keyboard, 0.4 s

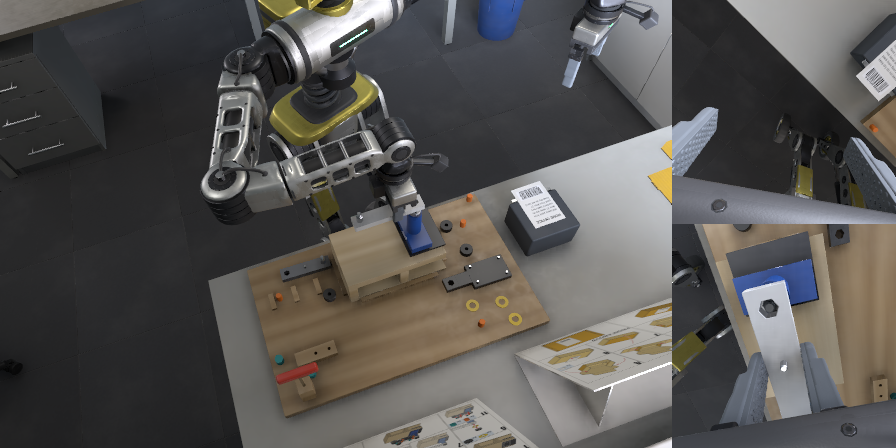R 29 875 584, 0 100 0, 30 0 -95, 29. L 447 799 875, 0 100 -1, -66 0 -75, 110. Base. Camera 1109, -9 84 53, 99 10 0

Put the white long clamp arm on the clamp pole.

R> f4 x19
